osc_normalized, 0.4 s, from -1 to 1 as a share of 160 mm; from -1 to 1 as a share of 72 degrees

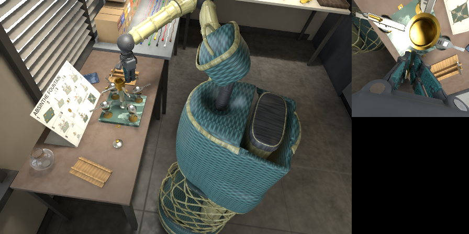R 597 -205 1001, 0 0 -100, 88 -48 0, 11. Base. Camera 34 593 1869, 19 -59 -78, -92 -39 7

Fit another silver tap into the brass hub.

[0.019, 0.032, 0.001, 0.000, 0.000, 0.000, 0.99, 0.000, 0.000, 0.000]
